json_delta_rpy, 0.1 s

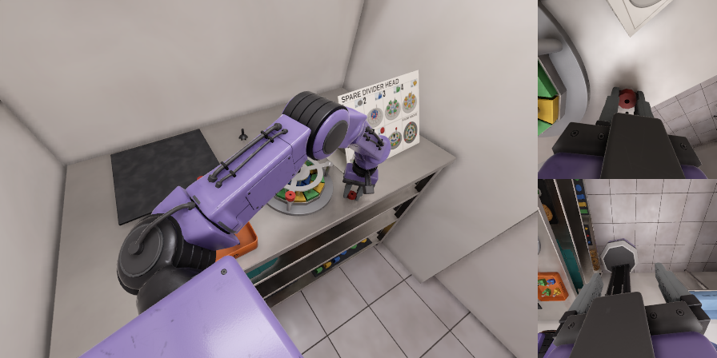R 388 -170 385, 0 0 -100, 0 -100 0, 94. L 623 261 14, 0 0 -100, 56 -83 0, 29. Base. Head 52 48. Camera 99 62 629, 41 53 -74, 79 -62 0

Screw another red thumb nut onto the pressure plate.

{"left": {"position": {"x": 0.7, "y": -0.6, "z": 0.8}, "grip": 0.00}}
